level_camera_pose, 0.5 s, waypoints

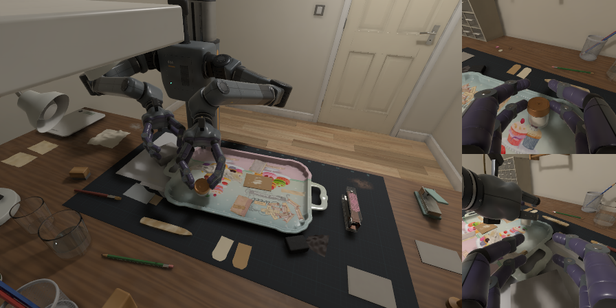R -197 428 605, 41 37 -83, -90 0 -44, 50, tips 22 -35 176, 22 34 176, -22 34 176, -22 -34 176. L -71 425 451, 4 49 -87, -100 -1 -5, 32, tips 22 26 176, 22 -26 175, -22 -29 177, -22 29 176. Camera 506, 2 59 81, 100 -3 0
R451607401541537417410500456050t500500500i500500500m500500500r500500500 L482606363504549413400499495032t500500500i500500500m500500500r500500500

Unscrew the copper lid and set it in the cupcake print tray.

R451607401541537417410500456049t500500499r500499500 L481607364488523403401499512032m500531489r500469488
